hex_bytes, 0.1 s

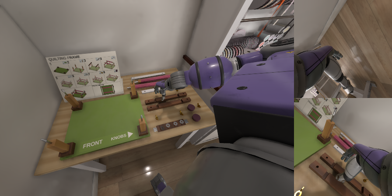R 82 473 423, 0 100 0, -42 0 91, 53, tips 15 13 125, 24 81 126, 7 81 125, -10 40 66. L -10 840 -448, 92 40 -7, 33 -64 69, 96, tips 15 12 123, 21 -106 124, 4 -106 125, -13 -107 122. Base. Head -40 50. Camera 1323, 0 76 65, 100 0 0

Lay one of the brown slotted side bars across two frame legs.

70882C83D8057F8894712800800800800800800800800800800800800800800800800800800000800800800800800800800800800800800800800800800800800
